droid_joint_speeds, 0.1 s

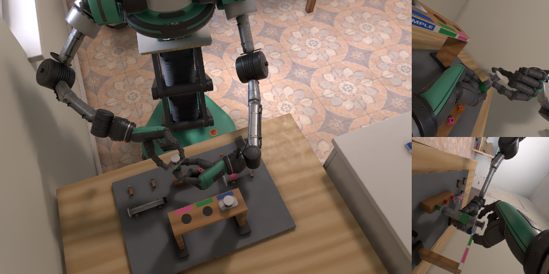R joints 49 45 -40 101 103 -45 -122, 587 -67 173, 81 44 -38, -48 88 -1, 27, tips 13 19 124, 20 76 125, 6 45 63, -10 43 56, -21 38 54. L joints 56 7 -29 46 110 -69 -5, 588 -54 121, -52 -84 -14, -85 53 -2, 7, tips 15 -33 124, 15 -67 125, 6 -44 66, -10 -41 59, -20 -38 54. Torso joints 230. Base. Camera 1027 -22 1000, -52 6 -85, 17 98 -3

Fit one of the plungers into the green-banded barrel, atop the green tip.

[0.05, -0.03, 0.05, -0.05, 0.10, -0.12, -0.08, 0.70, 0.000, 0.000, 0.000, 0.014, -0.003, 0.001, 0.000, 0.000, 0.000, 0.000, 0.000, 0.000, 0.000, 0.000, 0.000, 0.00, 0.00, 0.00, -0.01, 0.00, 0.00, 0.00, 1.00, 0.000, 0.000, 0.000, 0.000, 0.000, 0.000, 0.000, 0.000, 0.000, 0.000, 0.000, 0.000, 0.000, 0.000, 0.000, 0.000, 0.000, 0.000, 0.00]
